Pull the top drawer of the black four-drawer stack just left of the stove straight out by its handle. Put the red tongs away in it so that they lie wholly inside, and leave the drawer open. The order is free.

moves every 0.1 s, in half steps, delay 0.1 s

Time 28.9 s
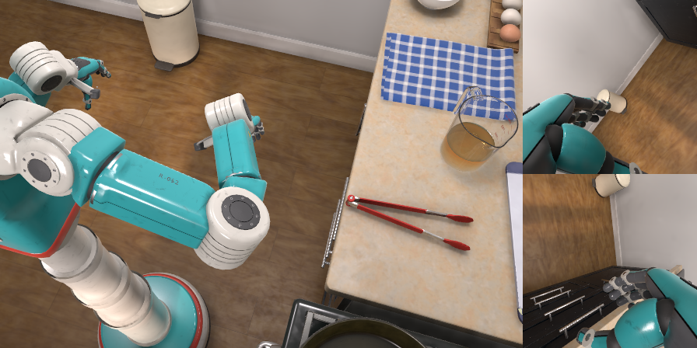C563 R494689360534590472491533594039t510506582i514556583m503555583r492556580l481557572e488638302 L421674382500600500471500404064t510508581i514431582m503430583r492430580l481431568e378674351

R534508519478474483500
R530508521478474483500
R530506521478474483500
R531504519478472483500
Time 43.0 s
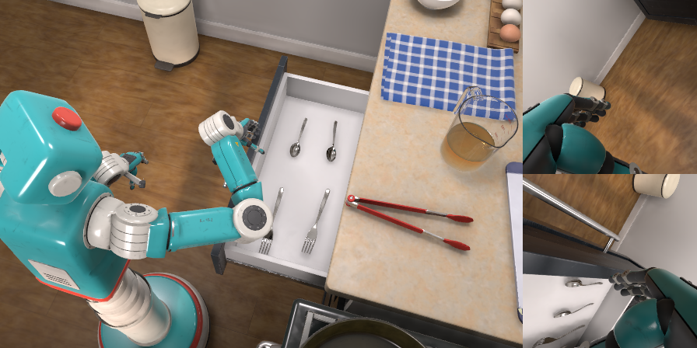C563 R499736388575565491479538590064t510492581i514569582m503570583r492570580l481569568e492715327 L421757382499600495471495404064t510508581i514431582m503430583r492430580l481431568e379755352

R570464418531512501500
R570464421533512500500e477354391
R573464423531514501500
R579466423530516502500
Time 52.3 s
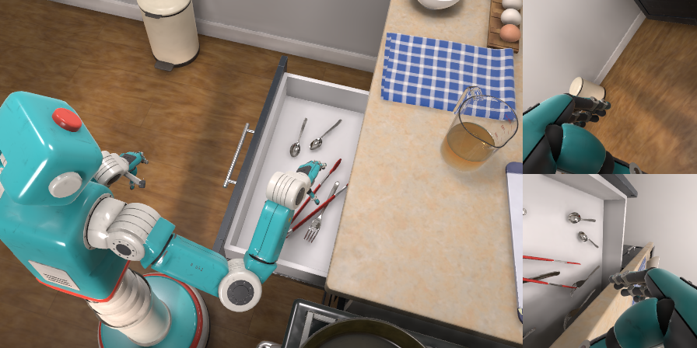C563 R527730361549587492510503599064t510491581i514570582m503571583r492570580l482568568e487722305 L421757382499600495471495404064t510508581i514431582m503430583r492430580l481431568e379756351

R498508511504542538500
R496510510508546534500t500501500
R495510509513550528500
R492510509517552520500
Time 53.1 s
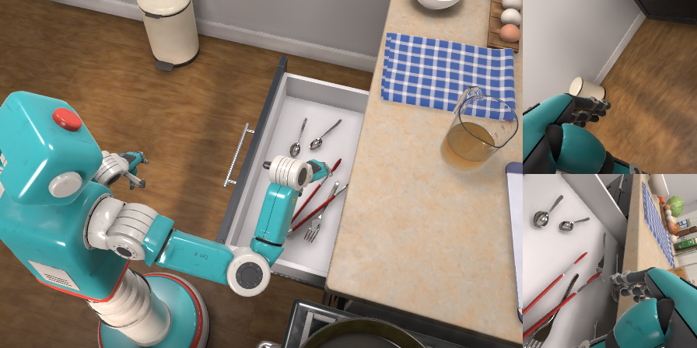C563 R525735365508599494573499569064t510492581i514570582m503570583r492570580l482568568e489720309 L421757382499600495471495404064t510508581i514431582m503430583r492430580l481431568e379756351

R488512508520554510500e500502503
R489512506519554509500
R492514506519556509500
R496518507519556506500
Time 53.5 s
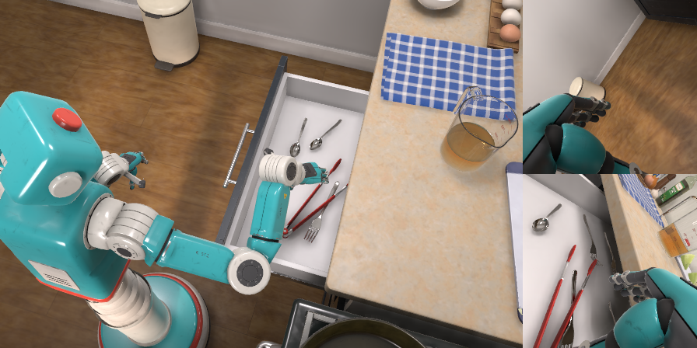C563 R523738367501600506594497534064t510492581i514570582m503570583r492570580l482568568e489720310 L421757382499600495471495404064t510508581i514431582m503430583r492430580l481431568e379756351

R500522508517556502500
R506528508514556499500
R513532509511558497500
R520538510508558494500
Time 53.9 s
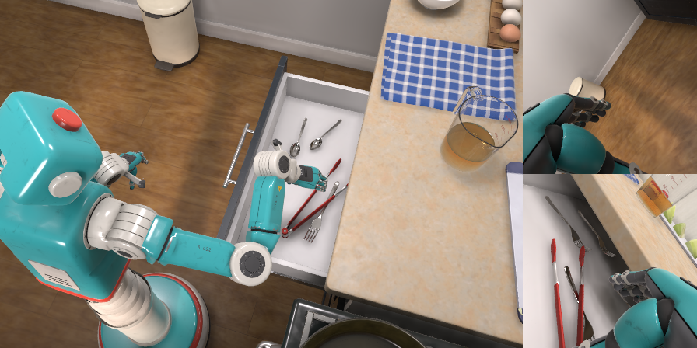C563 R525745370506599515600495493064t510492581i514570582m503570583r492570580l482568568e490722315 L421757382499600495471495404064t510508581i514431582m503430583r492430580l481431568e379756351

R528542511505558491500
R529546512504558490500
R529546512502556489500
R525540511502550489500
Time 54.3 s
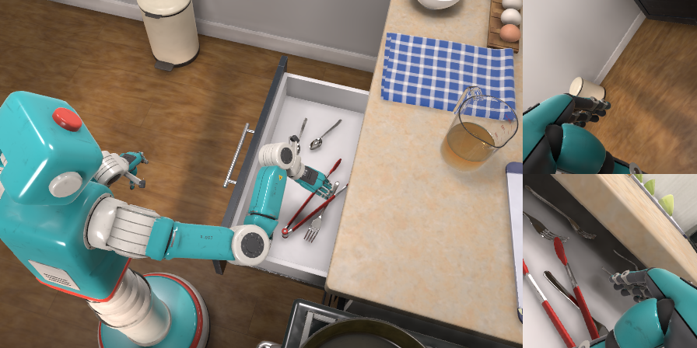C563 R532754373518597513588490453064t510492581i514570582m503570583r492570580l482568568e487728328 L421757382499600495471495404064t510508581i514431582m503430583r492430580l481431568e379756351

R520532510501542490500
R513522506501530493500
R509512502501518496500
R503506500501508499500
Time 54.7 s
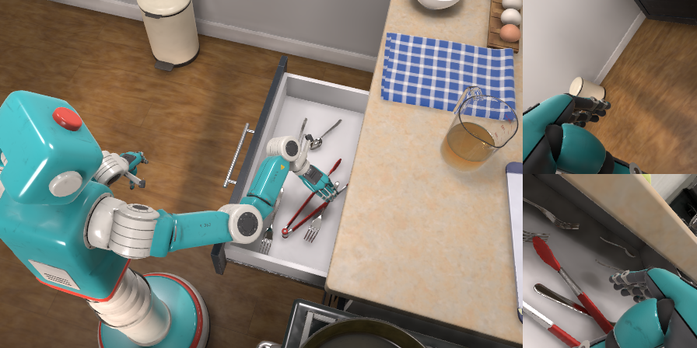C563 R536760375526596509574486434064t510492581i514570582m503570583r492570580l482568568e484730338 L421757382499600495471495404064t510508581i514431582m503430583r492430580l481431568e379756351

hold
hold
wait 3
R500498497
hold
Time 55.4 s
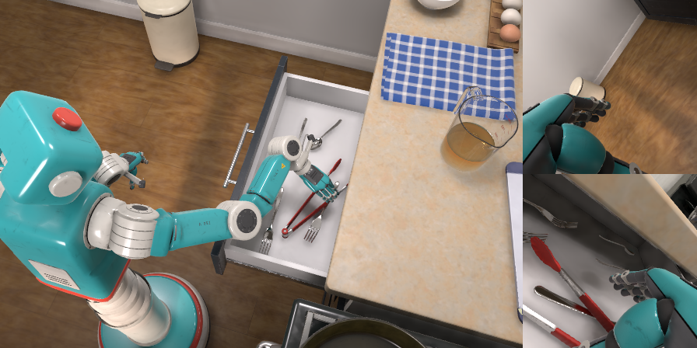C563 R536760375526596509573486433064t510492581i514570582m503570583r492570580l482568568e484730339 L421757382499600495471495404064t510508581i514431582m503430583r492430580l481431568e379756351

R498496496
hold
R497498497
hold
Re506490502
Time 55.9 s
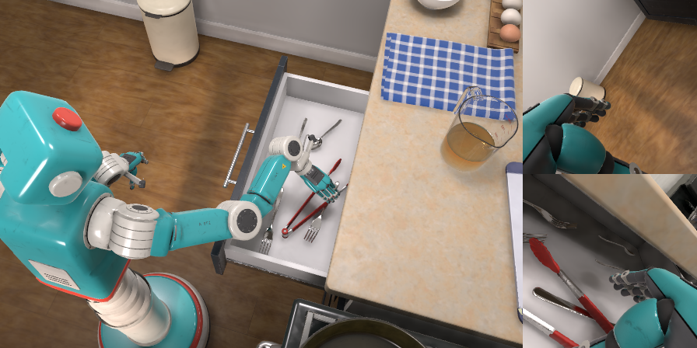C563 R537760375526596509573486433064t510492581i514570582m503570583r492570580l482568568e484729339 L421757382499600495471495404064t510508581i514431582m503430583r492430580l481431568e379756351

Re513480498
Re514474496
Re514474499
Re513474501
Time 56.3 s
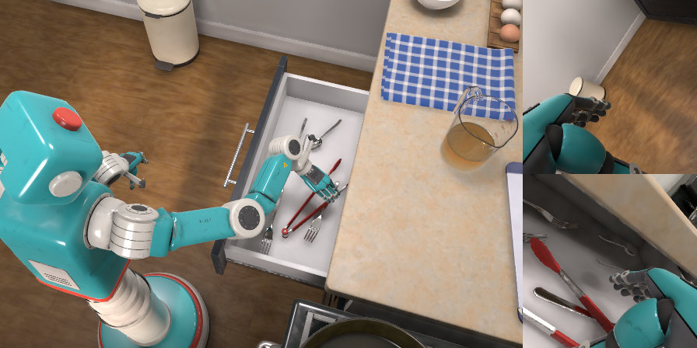C563 R537760375526596509573486433064t510492581i514570582m503570583r492570580l482568568e487725338 L421757382499600495471495404064t510508581i514431582m503430583r492430580l481431568e379756351

Re510474504
Re507476504
Re507474504
hold
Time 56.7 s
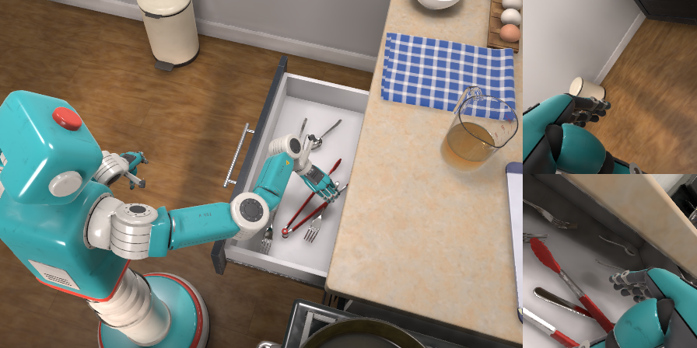C563 R537760375526596509573486433064t510492581i514570582m503570583r492570580l482568568e489719337 L421757382499600495471495404064t510508581i514431582m503430583r492430580l481431568e379756351

Re505480510
hold
hold
hold
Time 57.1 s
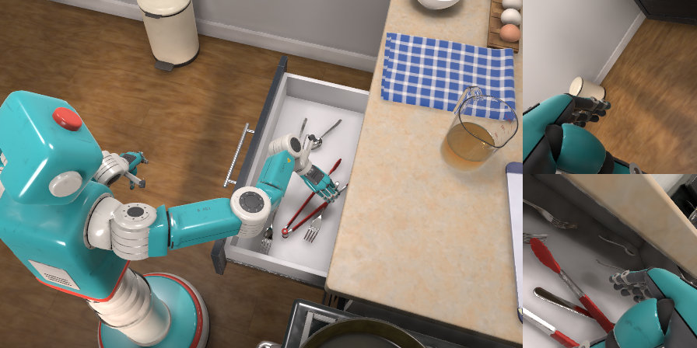C563 R537760375526596509573486433064t510492581i514570582m503570583r492570580l482568568e490716338 L421757382499600495471495404064t510508581i514431582m503430583r492430580l481431568e379756351

R494514489500504497500t500505501i500496501m500495500r500495500l500496502
R492532482501506496500t500509501i500495501
R493540483503504497500i500494501r500495500l500496502
R495538488t500506501i500495500m500496500r500495500l500495502
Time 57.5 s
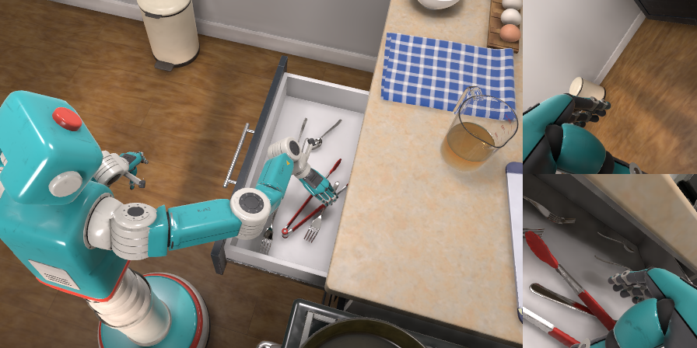C563 R536765373528596509571485431058t510498582i514566583m503566583r492566580l482564570e489719337 L421757382499600495471495404064t510508581i514431582m503430583r492430580l481431568e379756351

R495530493t500505500i500496500m500496500r500495500l500495502
R496520496t500501500i500497500m500496500r500495500
R497510497t500499500i500496500m500495500r500495500l500495500
Rm500495500r500495500l500496500
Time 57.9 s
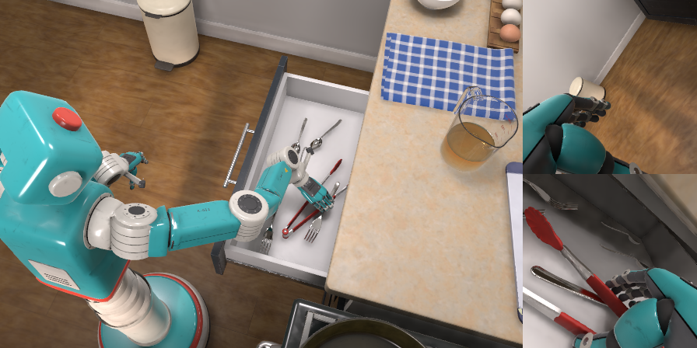C563 R536771372528596509571486431050t510502582i514561583m503562583r492560580l482558572e488721338 L421757382499600495471495404064t510508581i514431582m503430583r492430580l481431568e379756351

Ri500497500m500495500r500495500l500497500
Ri500497500m500495500r500495500l500496500
Ri500496500m500495500r500495500l500495500
Rm500495500r500495500
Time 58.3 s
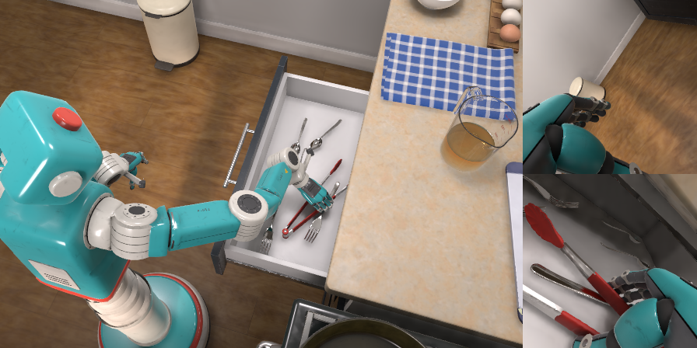C563 R536771372528596509571486431047t510500582i514557583m503556583r492554580l482553572e488721338 L421757382499600495471495404064t510508581i514431582m503430583r492430580l481431568e379756351

Ri500496500m500495500r500495500l500496500
Ri500496500r500495500l500495500
Rt500501500i500495500m500500499r500499500
Rt500501500i500495499r500501500l500495500
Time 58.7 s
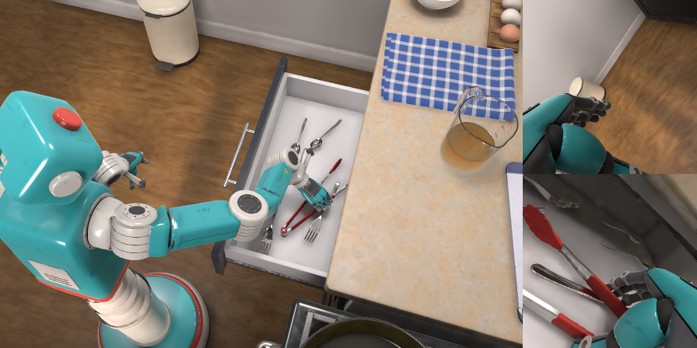C563 R536771372528596509571486431045t510498582i514553583m503551583r492550580l482548572e488721338 L421757382499600495471495404064t510508581i514431582m503430583r492430580l481431568e379756351

Rt500503501i500499500m500499500r500499500l500501500
Rt500517501i500494499m500495499l501500500
Rt501531498i500489498m500491499r500496499
Rt502537494i499483496m500490498r500495499l500499500
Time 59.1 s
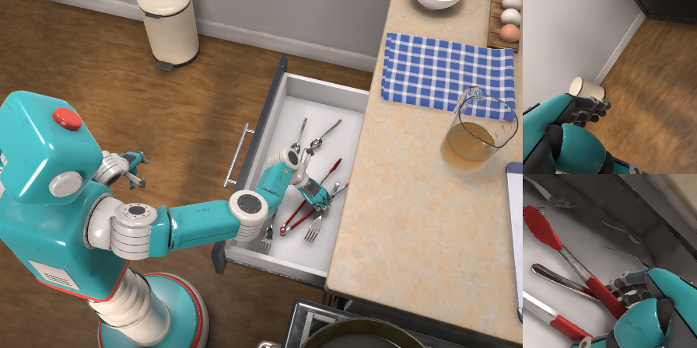C563 R536771372528596509571486431040t510501583i514551583m503550582r492549580l482548572e488721338 L421757382499600495471495404064t510508581i514431582m503430583r492430580l481431568e379756351

Rt503534490i499481493m500489496r500495499l500499500
R496490499t504533483i499478489m500487494r500494499l500498500
R496484499r500494499l500497500
R497478497t504524483i500476489m500483494r500496499
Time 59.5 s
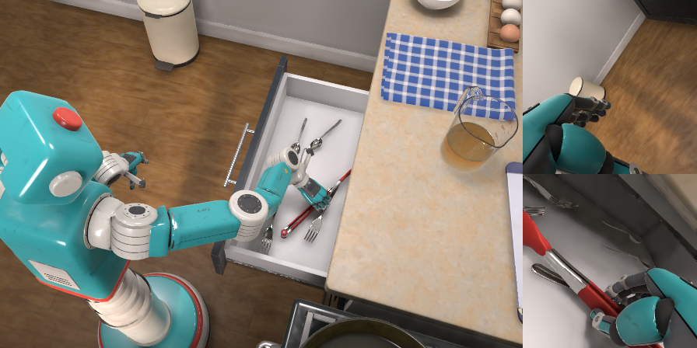C563 R536770372528596509571486431006t510525580i514541580m503541580r492543579l482546572e488721337 L421757382499600495471495404064t510508581i514431582m503430583r492430580l481431568e379756351

R497476497t503521486i498478491m501483495r500499500l500498499
R489474503501496501500t504524484i498478491r500498500l500497499
R479476508502488504500t505529481i499479489r501498500
R475480516503480505500t504528483i499484491m501492496
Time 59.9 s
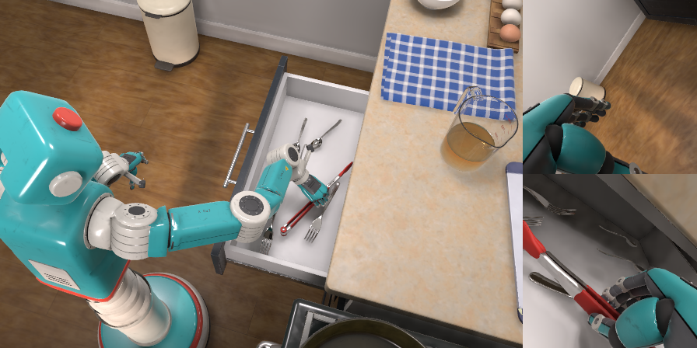C563 R535766373527596510572487432006t510520581i514536582m502535581r492540579l482543571e490718335 L421757382499600495471495404064t510508581i514431582m503430583r492430580l481431568e379756351

R473486521503474505500t502522489i499488494m501494498r500499500
R470494527503470508500t499513495i500492497m501497499l500500501
R472498529505468510500t498507498i499495498m501498499r500501501l500501501
R473500530505468510500t499504499i498497499r500501501
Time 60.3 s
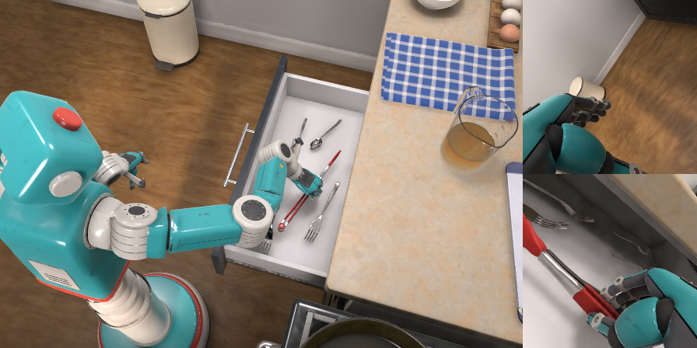C563 R529764378519597517585492447007t510520581i516536582m502537583r492539579l482542572e491717333 L421757382499600495471495404064t510508581i514431582m503430583r492430580l481431568e379756351

R475500528506468508500t500502499i499499499m500498498l500499500
R475500528506468508500t501500500i499500500m500498499l500499500
R475500528505470510500t501500500m500499500
R479498521503476508500t501507499i499496499m500495498l500499500
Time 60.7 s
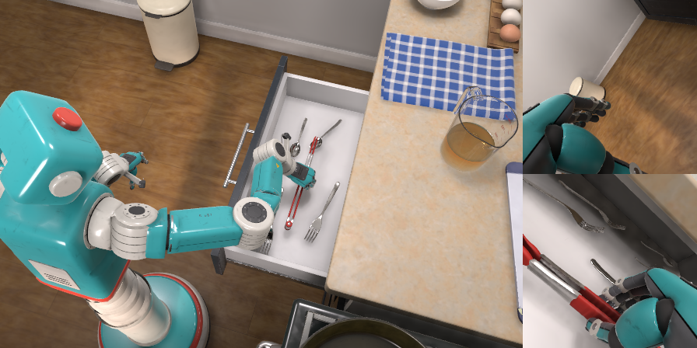C563 R524765385508597524595500468014t509514582i514538583m503538583r492540580l482542572e491717332 L421757382499600495471495404064t510508581i514431582m503430583r492430580l481431568e379756351

R485498514503484505500t502517495i500491496m500492496r500498500
R492498506t502525491i500487494m500491495r500498499l500498499
Rm501492496r500498499
Rt502521492i499488495m501490496r500498499
